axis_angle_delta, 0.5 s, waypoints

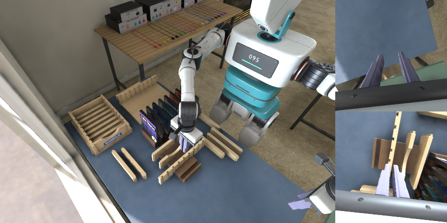R 583 13 937, 0 0 -100, 1 -100 0, 8. L 478 437 1008, -3 -13 -99, -98 22 0, 38. Base. Camera 917 279 1693, -43 -48 -77, -74 68 -1

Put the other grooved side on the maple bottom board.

right position: -0.1 0.1 -2.6; rotation: -0.01 0.02 -1.00 1.0; gripper: 3.6
left position: 0.0 0.0 0.0
base: 0.0 0.0 0.0
